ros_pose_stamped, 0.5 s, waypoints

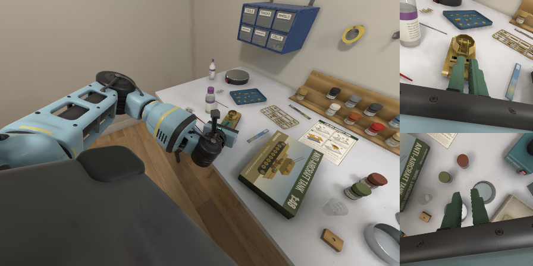R 599 -292 202, 36 24 -90, 57 -82 0, 16. L 599 225 52, 95 18 -27, 19 -98 1, 8. Base. Head 40 47. Camera 213 51 431, 52 44 -73, 64 -77 0
right_pose: {position: {x: 0.5991, y: -0.2924, z: 0.2025}, orientation: {x: -0.931, y: -0.289, z: -0.212, w: 0.066}}
right_gripper: {position: 0.0158}
left_pose: {position: {x: 0.5986, y: 0.2251, z: 0.0516}, orientation: {x: -0.792, y: -0.078, z: -0.602, w: 0.056}}
left_gripper: {position: 0.0084}
base: {forward: 0.0000, left: 0.0000, turn_left: 0.000}
head: {pan: 0.697, tilt: 0.820}

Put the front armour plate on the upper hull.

left_pose: {position: {x: 0.6068, y: 0.2260, z: 0.0479}, orientation: {x: -0.796, y: -0.077, z: -0.597, w: 0.056}}
left_gripper: {position: 0.0080}
base: {forward: 0.0000, left: 0.0002, turn_left: 0.000}
